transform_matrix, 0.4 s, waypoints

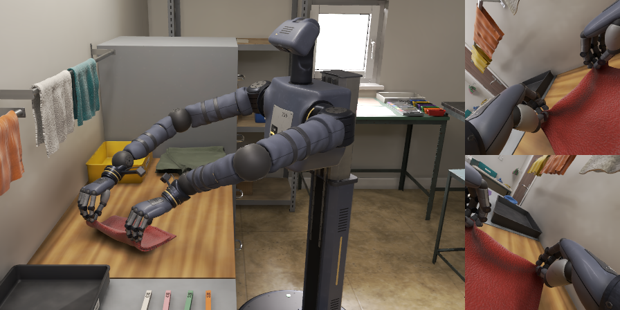R 733 -95 65, 31 31 -90, 74 52 43, 0, tips 18 44 122, 23 58 126, 4 54 125, -13 50 122, -27 52 109. L 639 62 63, 43 3 -90, -88 -21 -43, 0, tips 15 -44 122, 22 -58 125, 4 -57 125, -13 -52 121, -28 -55 110. Base. Camera 883 1256 731, -40 -85 -33, -91 42 1
right matrix: -0.599 0.739 0.309 0.733 0.798 0.516 0.311 -0.095 0.070 0.432 -0.899 0.065; gripper: 0.000; thumb: 0.018 0.044 0.122; index: 0.023 0.058 0.126; middle: 0.004 0.054 0.125; ring: -0.013 0.050 0.122; little: -0.027 0.052 0.109
left matrix: 0.202 -0.879 0.432 0.639 -0.978 -0.208 0.034 0.062 0.060 -0.430 -0.901 0.063; gripper: 0.000; thumb: 0.015 -0.044 0.122; index: 0.022 -0.058 0.125; middle: 0.004 -0.057 0.125; ring: -0.013 -0.052 0.121; little: -0.028 -0.055 0.110
base: 0.000 0.000 0.000

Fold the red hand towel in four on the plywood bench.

right matrix: -0.612 0.730 0.305 0.767 0.788 0.528 0.317 -0.076 0.071 0.434 -0.898 0.029; thumb: 0.018 0.067 0.111; index: 0.020 0.041 0.119; middle: 0.005 0.048 0.121
left matrix: 0.223 -0.873 0.434 0.672 -0.973 -0.227 0.044 0.082 0.060 -0.432 -0.900 0.029; thumb: 0.019 -0.067 0.110; index: 0.020 -0.041 0.118; middle: 0.005 -0.050 0.121
